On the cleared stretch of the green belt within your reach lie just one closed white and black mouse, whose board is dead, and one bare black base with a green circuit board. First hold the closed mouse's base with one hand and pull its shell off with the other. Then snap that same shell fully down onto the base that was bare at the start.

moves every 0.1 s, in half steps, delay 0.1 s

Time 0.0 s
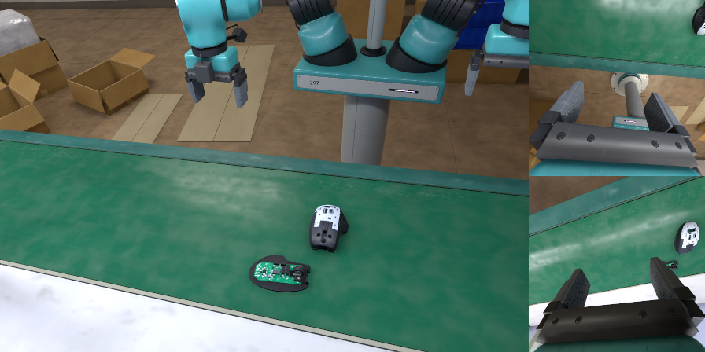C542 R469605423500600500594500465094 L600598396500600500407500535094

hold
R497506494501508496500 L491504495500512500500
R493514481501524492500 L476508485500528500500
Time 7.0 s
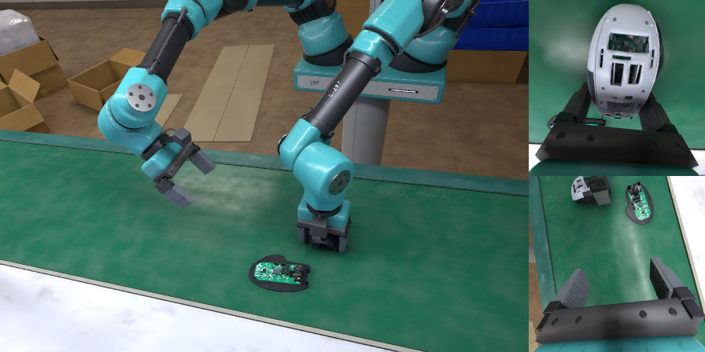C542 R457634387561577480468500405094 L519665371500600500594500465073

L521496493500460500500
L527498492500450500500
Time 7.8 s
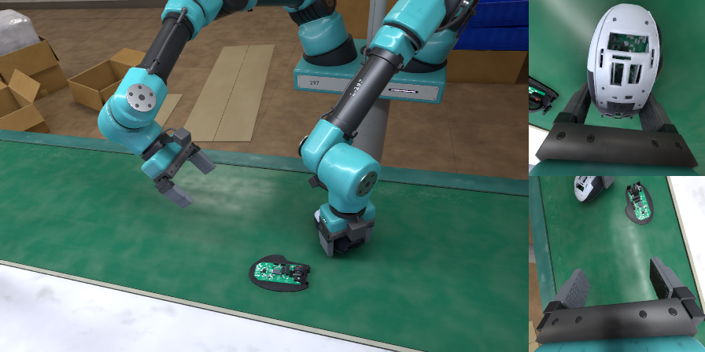C542 R457634387561577480468500405094 L530664368500600500592500539073

L526498502500446500500
L526500504500444500500
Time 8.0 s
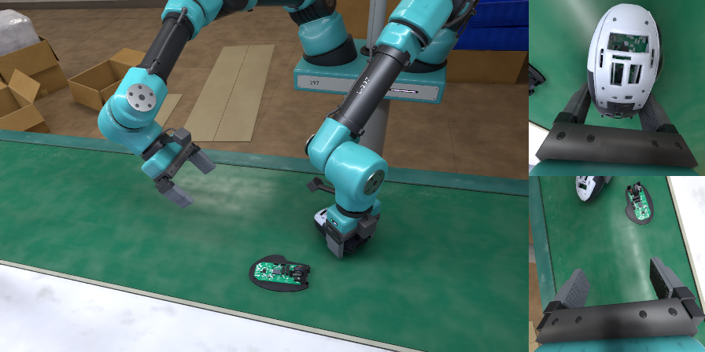C542 R457634387561577480468500405094 L533664368500600500582500558073

L525500505500444500500
L523500507500444500500
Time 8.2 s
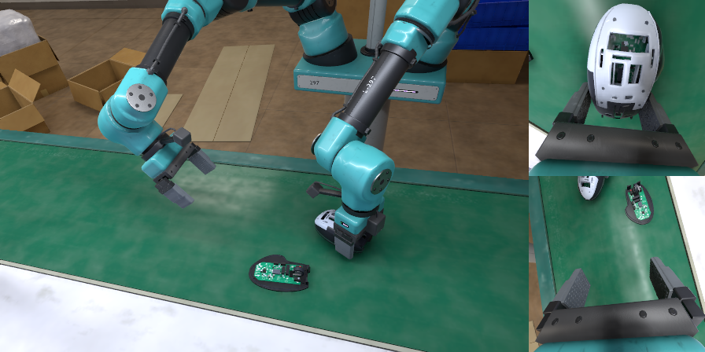C542 R457634387561577480468500405094 L536664369500600500567500574073

L521500509500444500500
L519500509500448500500
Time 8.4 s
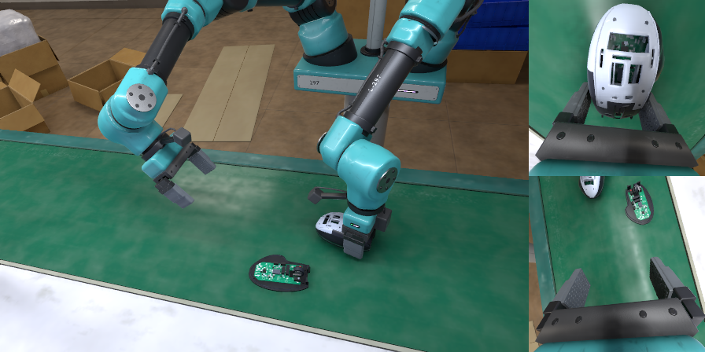C542 R457634387561577480468500405094 L539664370500600500550500587073

L515500506500458500500
L511502506500468500500
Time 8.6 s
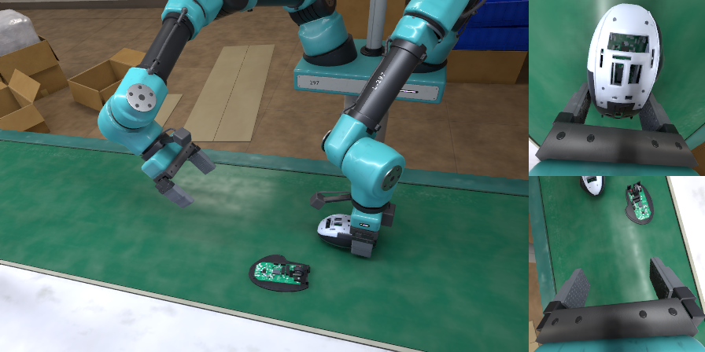C542 R457634387561577480468500405094 L541664371500600500533500595073

L505508505500482500500
L502516502
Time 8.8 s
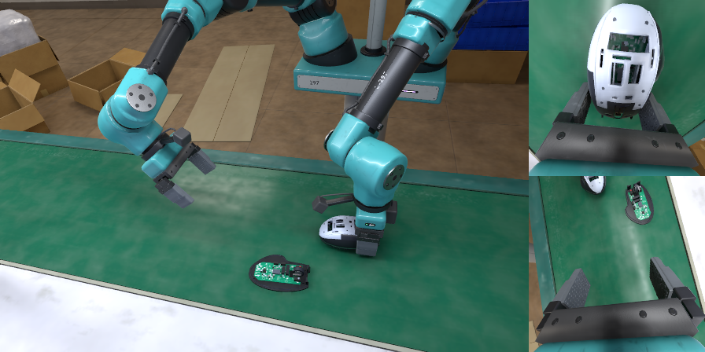C542 R457634387561577480468500405094 L542665371500600500522500597073

L500512500
hold
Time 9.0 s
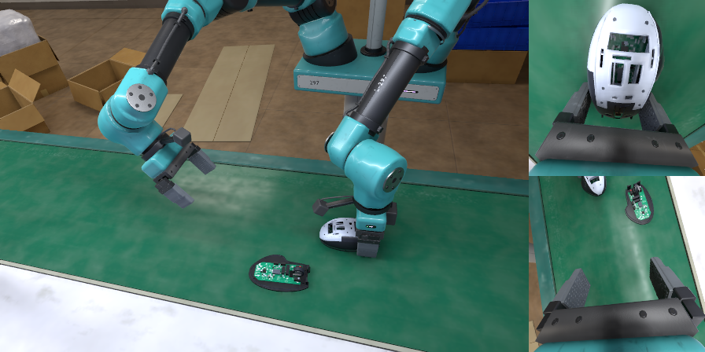C542 R457634387561577480468500405094 L542667371500600500522500598073

L500500500
hold
R504500499500500500460 L500500500500500500514
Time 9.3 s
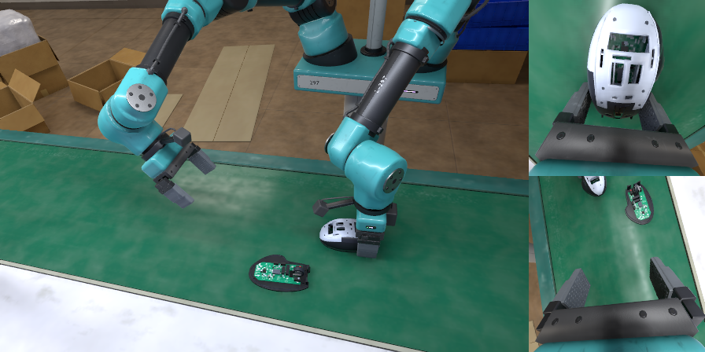C542 R457634387561577480468500405094 L542667371500600500522500598073

R521504491498498498460
R545508482499496496460
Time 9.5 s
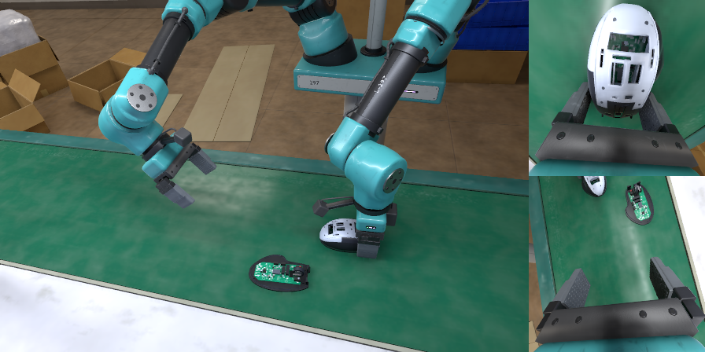C542 R458634386561576479469500405090 L542667371500600500522500598079

R574512472499492492460
R598514465497490490464 L502500500
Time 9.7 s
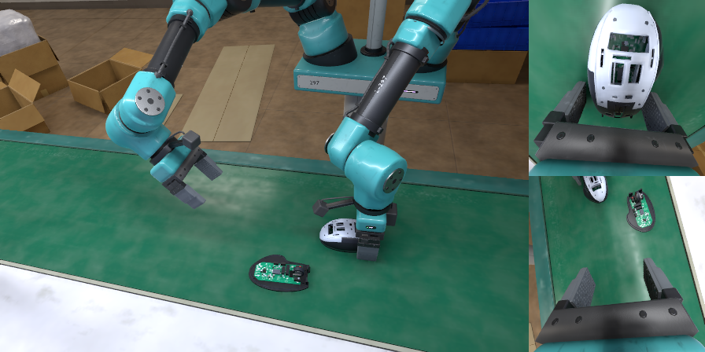C542 R464635384563575480470500404072 L542667371500600500522500598087

R608518466497490490500 L516498500500498500500
R609516468495490489500 L533492498500494500500
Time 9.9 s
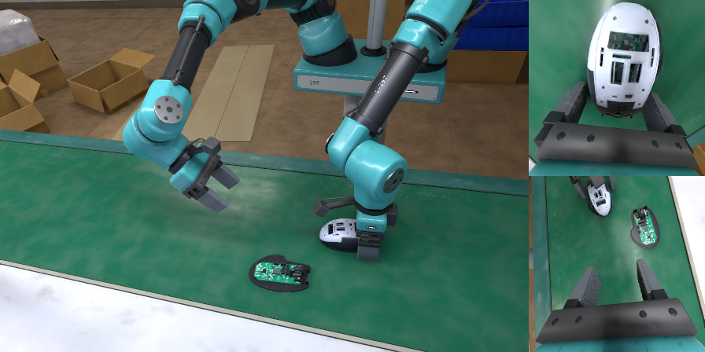C542 R475637380567572482474500403054 L542667371500600500522500598087

R609516472497490490500 L541490497502494500500
R606514476497490490500 L540490499502494500500
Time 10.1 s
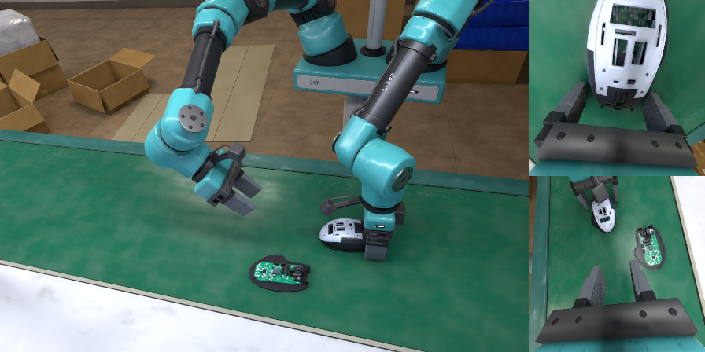C542 R487639377570569484478500402040 L546666371500600500519500598087

R612516479497490490500 L540492499500494500500
R609516483497490490500 L538492501502494500460
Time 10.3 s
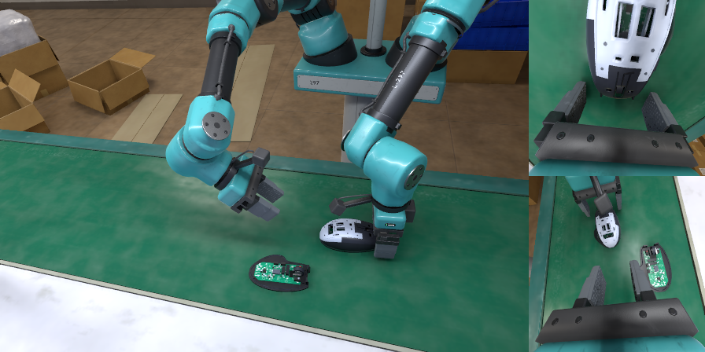C542 R499640374574566486482499402040 L551665371500600500517500599087

R609518485499490490500 L524494503507494507460
R607516488499492490500 L509500507515494512460
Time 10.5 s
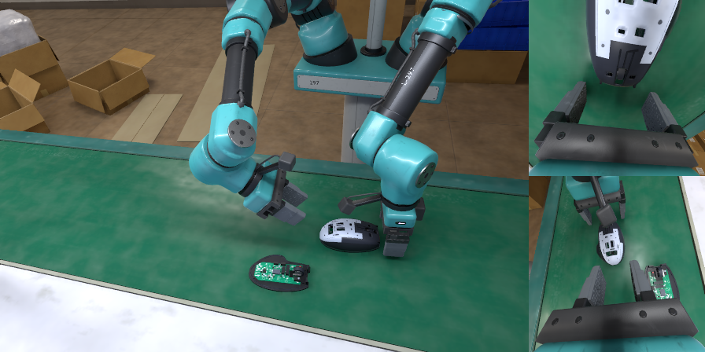C542 R511642372577563489486500401040 L555664371499600502515498599082

R588512492499494492500 L503500510518494515460
R566510493499496494500 L501500510520494515460
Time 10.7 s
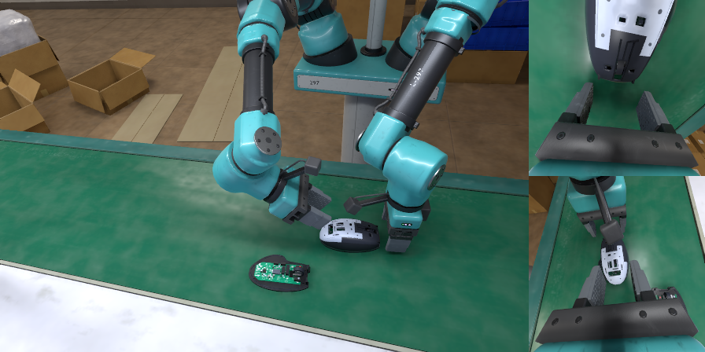C542 R523644371579561491489500401040 L555664372494600508513493599064

R558520488501498496500 L501500510520494515466
R561530482 L501500510520494515500
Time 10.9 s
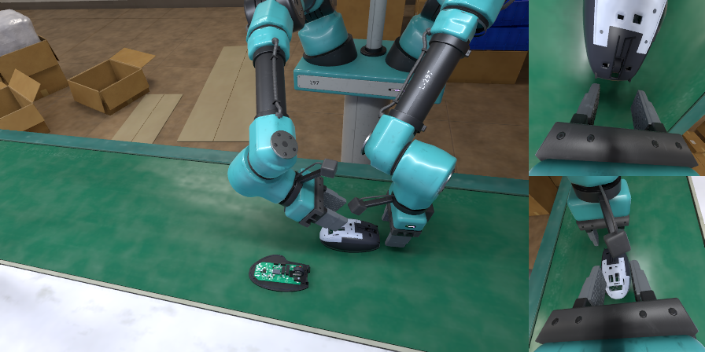C542 R529645370580559492490500401040 L555664373488598515511487598046

R564532476 L503500510518494515500
R558532478 L501500508518496515500
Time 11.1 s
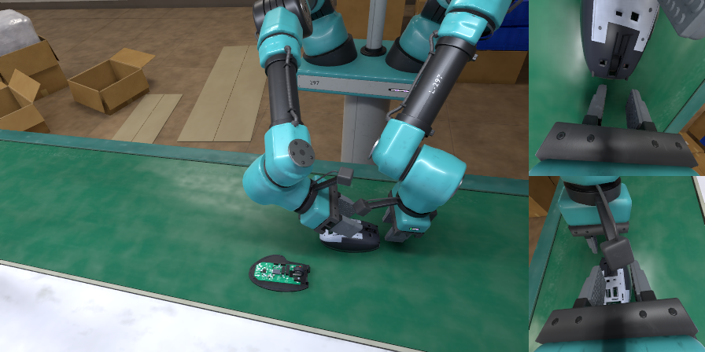C542 R536649368580559492490500400040 L556664374482596521510480598028

R538520487 L501500504
L500498502504500503500
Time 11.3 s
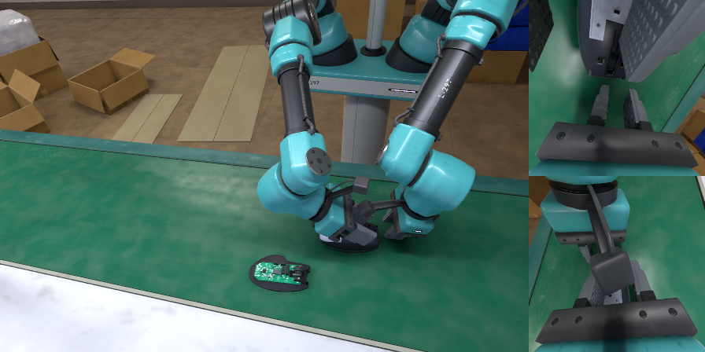C542 R542652366580559493490501400040 L556664375477593527510475596025

L500498502
hold
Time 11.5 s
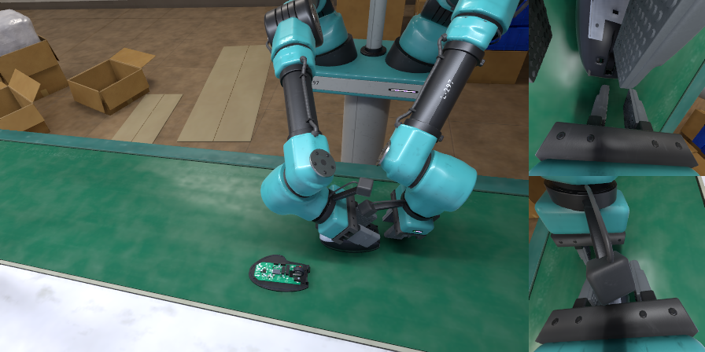C542 R543652366580559492490500400040 L556664375477593528510474596025

L500500500
hold
R502502498 L496500499
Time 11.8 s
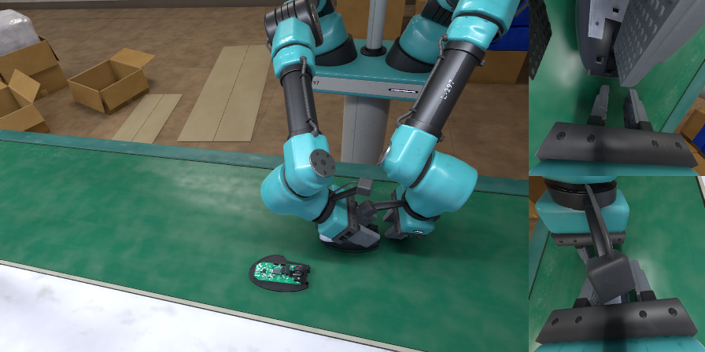C542 R543652366580559492490500400040 L556664375477593528510474596025

R506506499 L494502499
R510508501 L490502501
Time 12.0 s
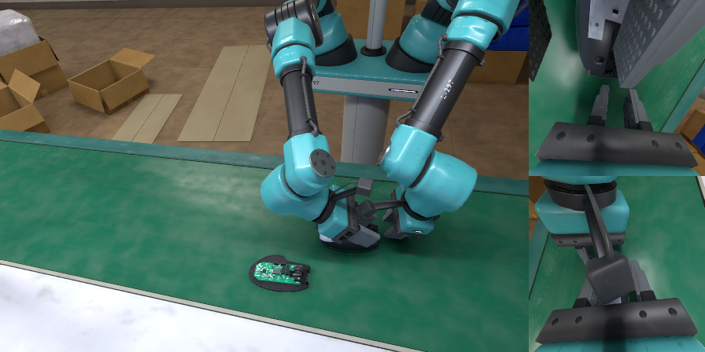C542 R543652366580559492490500400040 L555664375477593527510474596025

R512508502 L488502500
R510510499 L488502502
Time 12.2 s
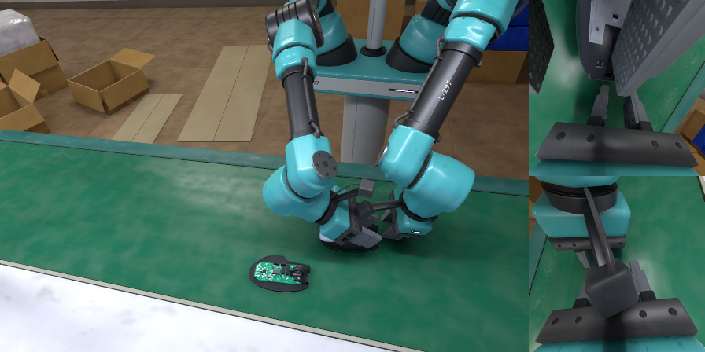C542 R544653366580559492490500400040 L554664375477593528510474596025

R508512499 L490502503
R506508499 L490502501
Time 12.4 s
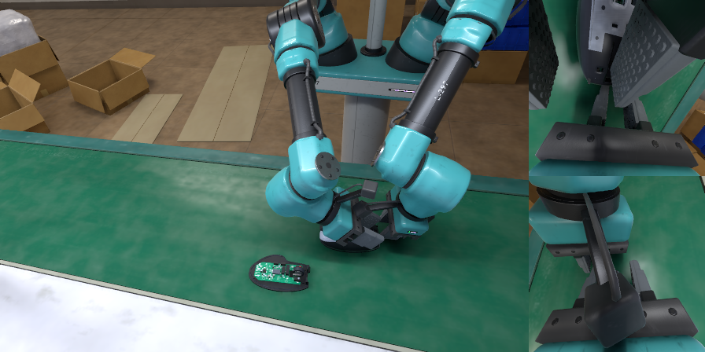C542 R545654366580559492490500400040 L553664376477593527510474596025

hold
L496500501
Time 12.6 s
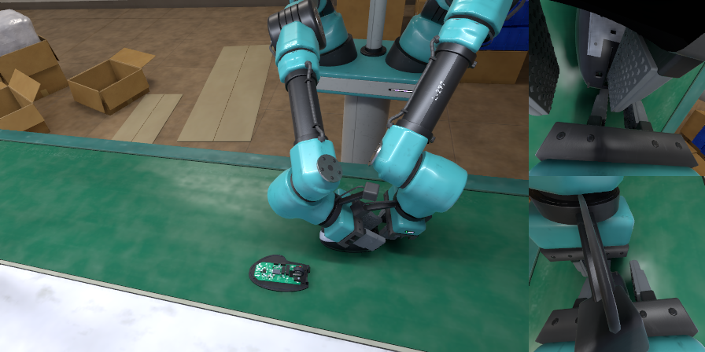C542 R546655366580559492490500400040 L552664376477593527510474596025

hold
hold
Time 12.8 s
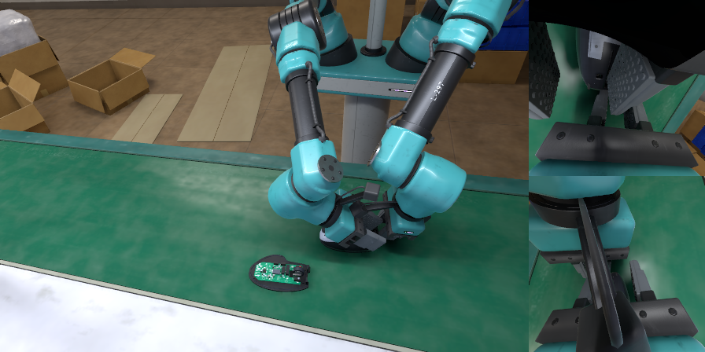C542 R546655365580559492490500400040 L552664376477593527510474596025

hold
R500504500
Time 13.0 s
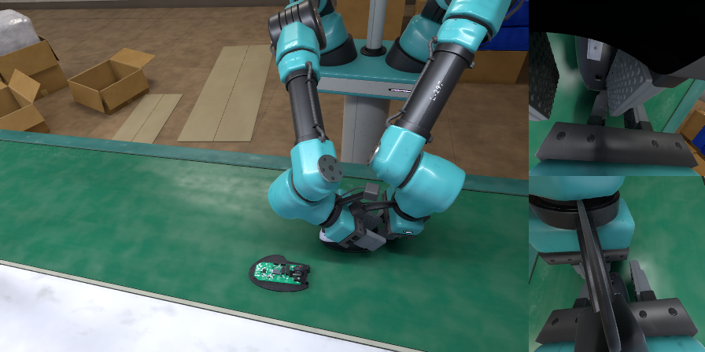C542 R546655366580559492490500400040 L551664376477593527510474596025

R500508500
R500512500
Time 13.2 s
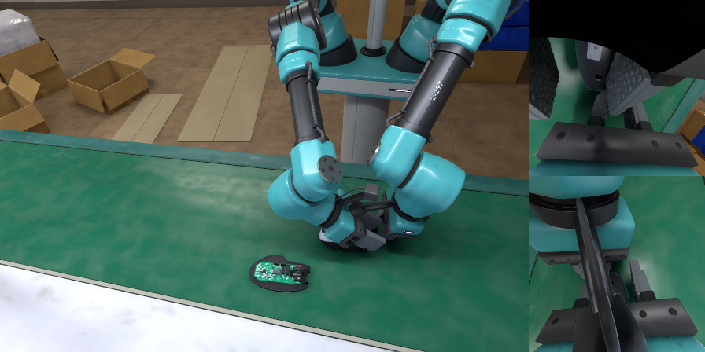C542 R546656366580559492490500400040 L551664376477593527510474596025

R500510500
R500500500
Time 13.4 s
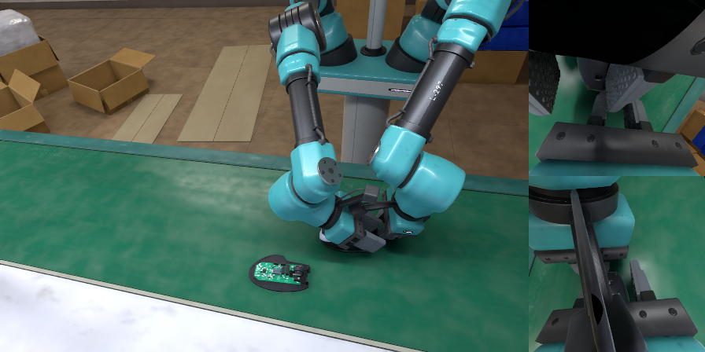C542 R546656365580559492490500400040 L551664376477593527510474596025

hold
hold
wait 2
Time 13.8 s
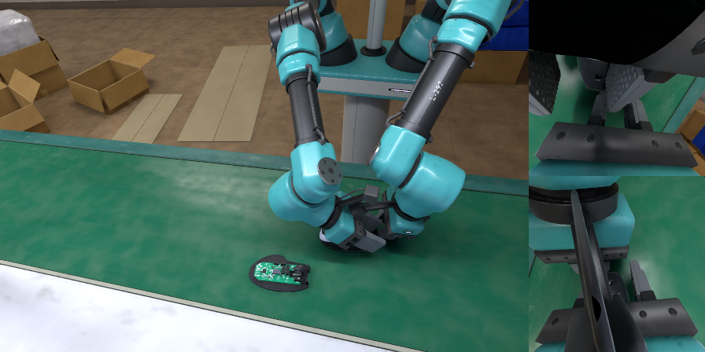C542 R546656365580559492490500400040 L551664376477593527510474596025

hold
R500508500
R500516500 L500500500500500500494
R500524502 L496500499
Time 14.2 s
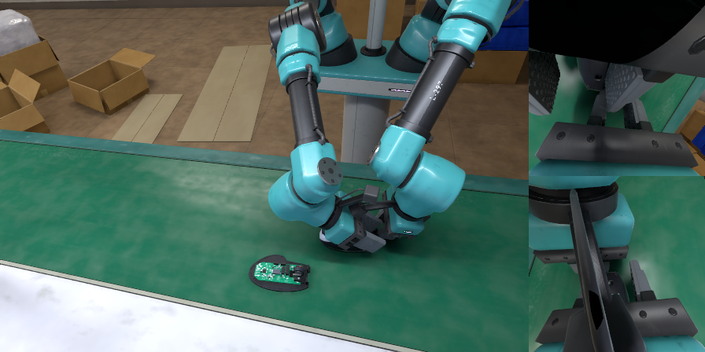C542 R546656365581559492490500400040 L551664376477593527510474596025

R502532502 L494500499500498500500
R502540502
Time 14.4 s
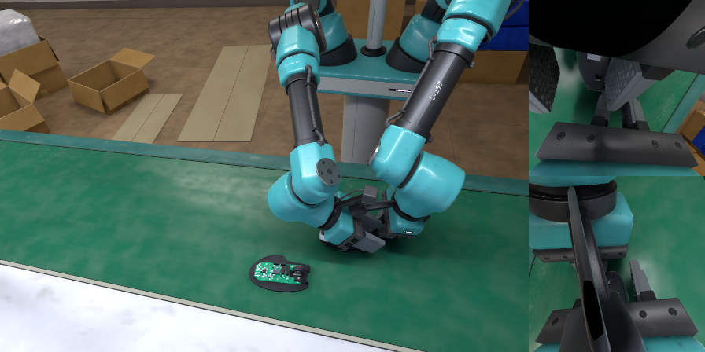C542 R546656365581558492490501401040 L551664376477593527509474596019

R504546503
R503548505 L496502501500500500480
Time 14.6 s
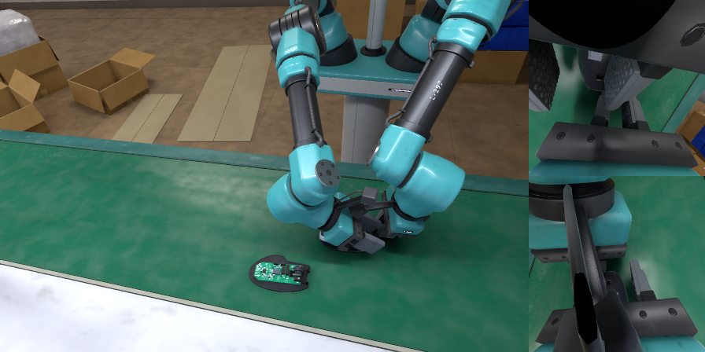C542 R546657365581558493490502401041 L551664376477593527509474596019

hold
hold
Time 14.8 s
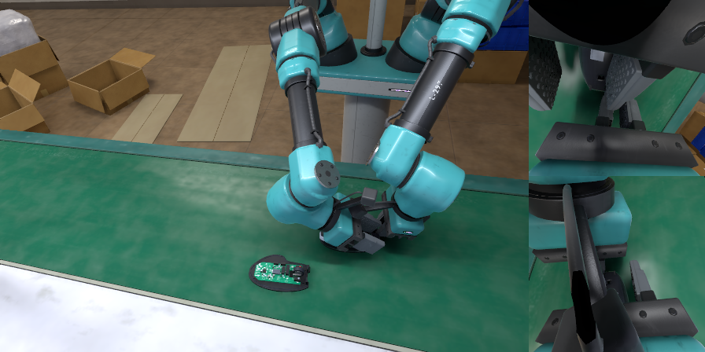C542 R545657365582557493490502401040 L551664375477594527508475596011

hold
L495500505
R503546505493498505500 L493500507
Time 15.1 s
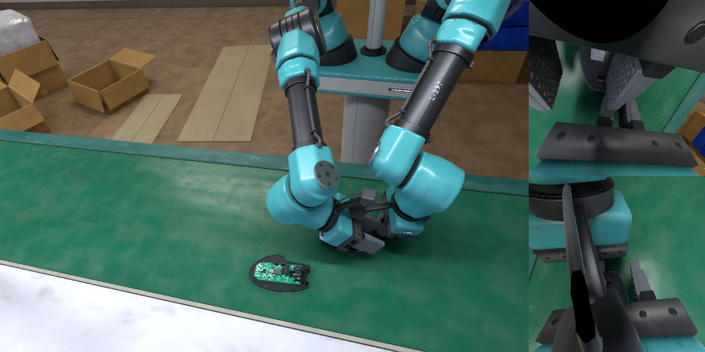C542 R545657365582557493490503401040 L551664375477594527509475596010

L491500509
L489500509
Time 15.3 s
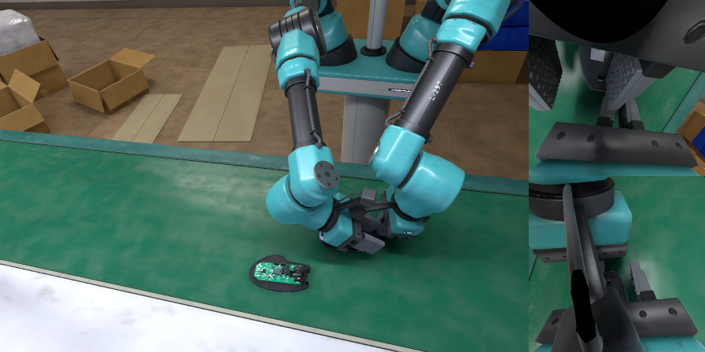C542 R545657365582557493490502401041 L551664375477594527509475596010

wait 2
R505546505 L491498509
L493494509
L491492509
R503546505 L491488509502502502500
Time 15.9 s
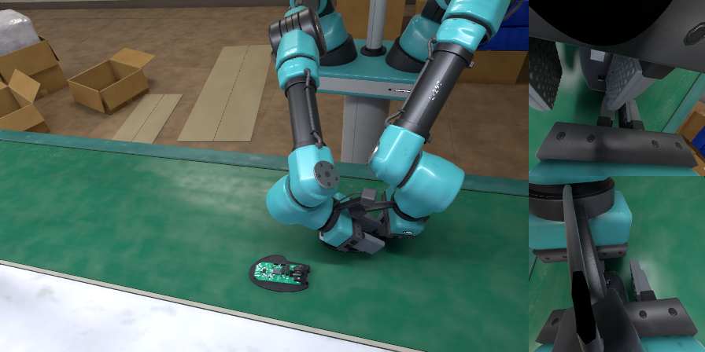C542 R545657365582557493490503401041 L551664375477594527508475596010

L491486509
L491484509
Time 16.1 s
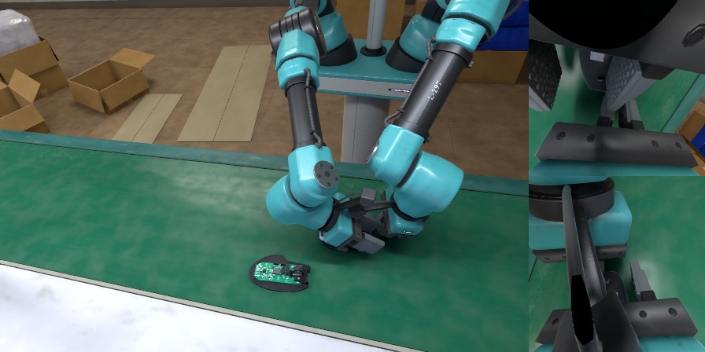C542 R545657365582557494490503401041 L551664376478594527508475596010

hold
hold
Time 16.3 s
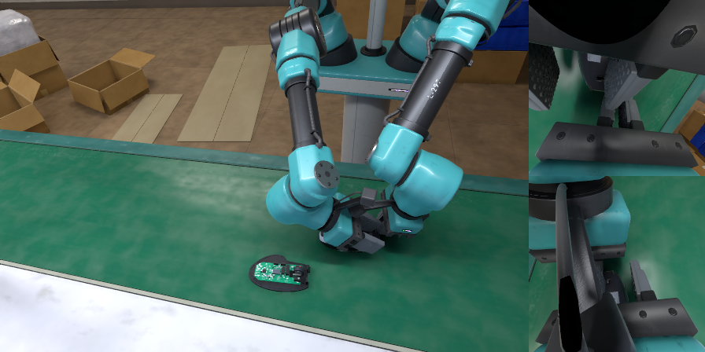C542 R545657365582557494490503400041 L551664376478594527508474596010

hold
R504536503 L494494501
R504526503 L498500500501500504516
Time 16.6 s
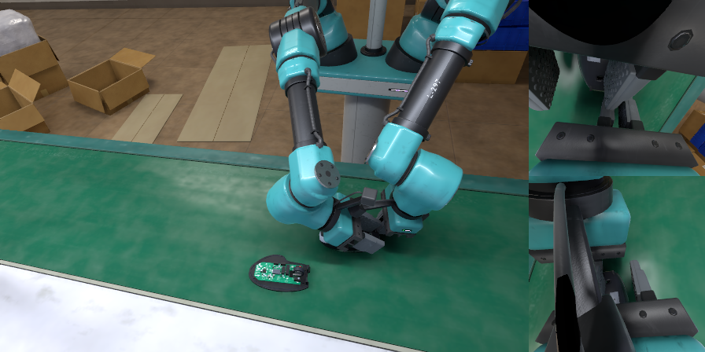C542 R545657365581558494490503400041 L551664376478594527508474596010

R504516503
R504508503 L496502499
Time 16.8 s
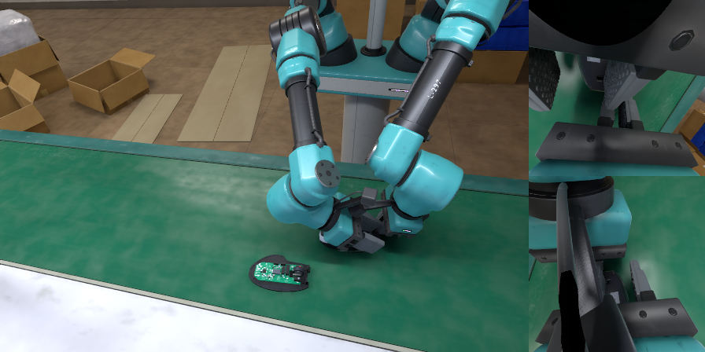C542 R545657365581558493490502400040 L551664376478594527509474596010

R504506503 L496502499500500502500
L498500500498500502500
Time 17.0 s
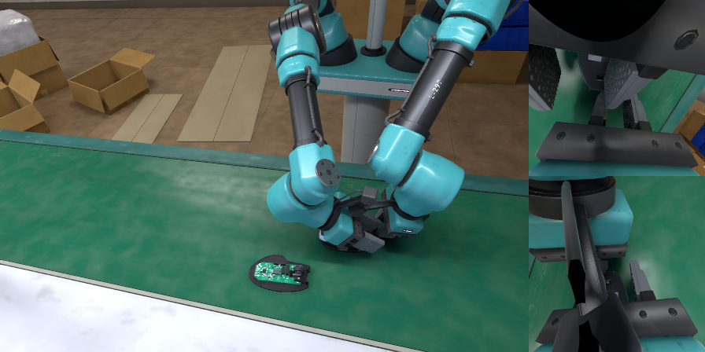C542 R545657365581558493490501400040 L551664376477593528509474596026

L508498499492500503500
L520498499483500504500
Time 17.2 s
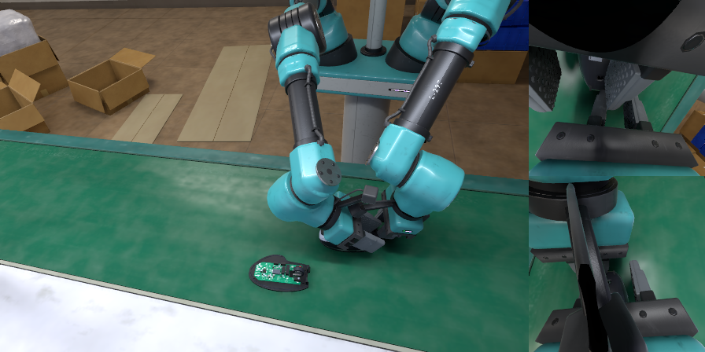C542 R545657365581559492490500400040 L551664376477593527509475596026

L527498496479500503500
L525498497482500502500
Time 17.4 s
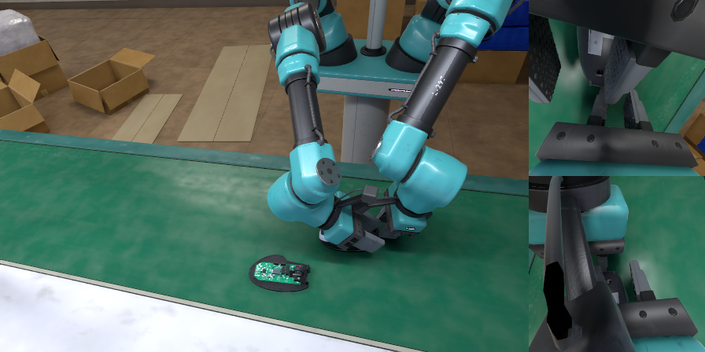C542 R545656365581559492490500400040 L553664376476595521509480598026

L514498498488500500500
hold
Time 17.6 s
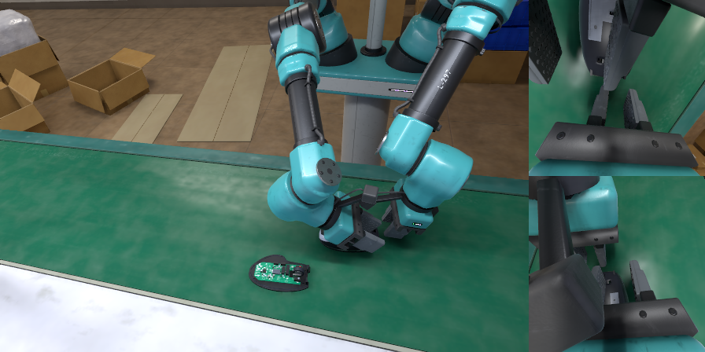C542 R545656365580559492490500400040 L556663375475596514510488599026

hold
R504494501 L500500500500500500540
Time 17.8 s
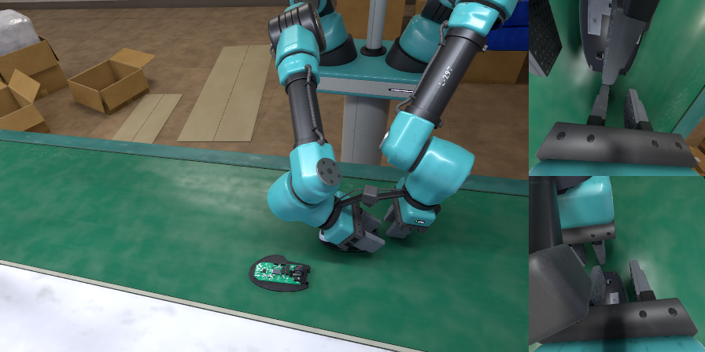C542 R545656365580559492490500400040 L556663375475596512510490599026

R504480501 L500500500500500500540
R502468500 L500500500500500500540
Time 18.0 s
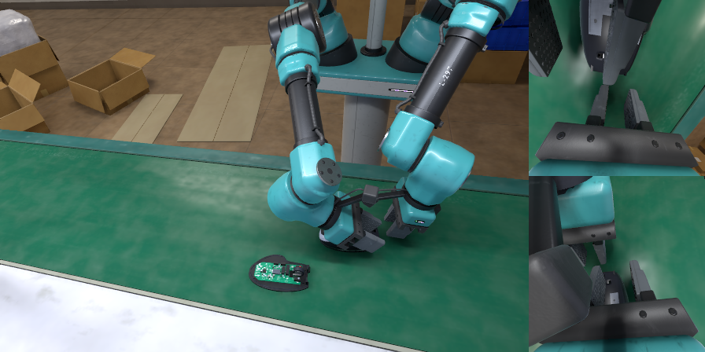C542 R546656366580559492491500400040 L556663375475596512510490599032

R494468501500500500520 L500500500500500500540
R467472502 L500500500500500500540
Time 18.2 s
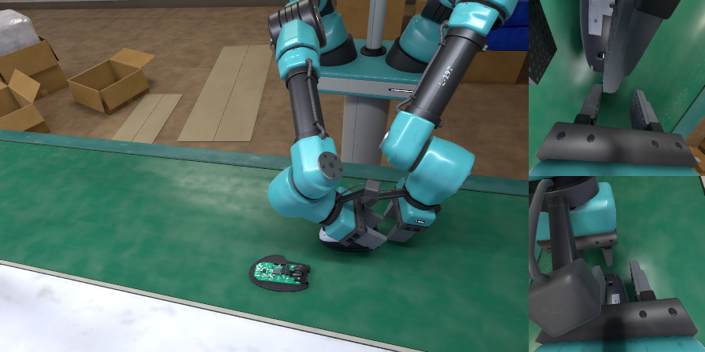C542 R546653366580559492490500400040 L556663375475596512510490599050

R437472500 L500500498
R425474500 L497498494497504494500
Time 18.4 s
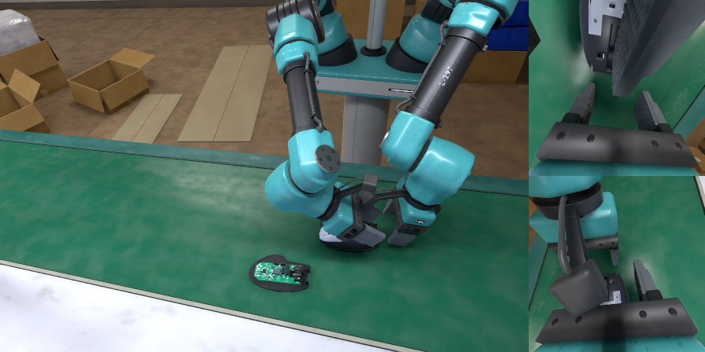C542 R543649366580559492490500400055 L557663375475596512510490599068

R423478500500502500534 L491498489492508487500
R414490492501514504500 L487496488490510485500
